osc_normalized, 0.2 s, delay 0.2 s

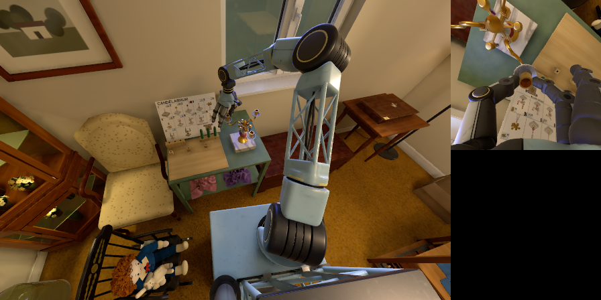R 786 80 1031, -3 1 -100, -59 81 3, 20, tips 0 -23 175, 30 95 176, 0 21 177, -30 94 176. Base. Head -7 54. Camera 12 194 1740, 58 -7 -81, -13 -99 0

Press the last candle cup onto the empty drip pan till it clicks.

[0.005, -0.001, -0.055, 0.000, 0.000, 0.000, 0.93, 0.000, 0.000, 0.000, 0.000, 0.000, 0.000, 0.000, 0.000, 0.000, 0.000, 0.000, 0.000, 0.000, 0.000, 0.000, 0.000, 0.000]
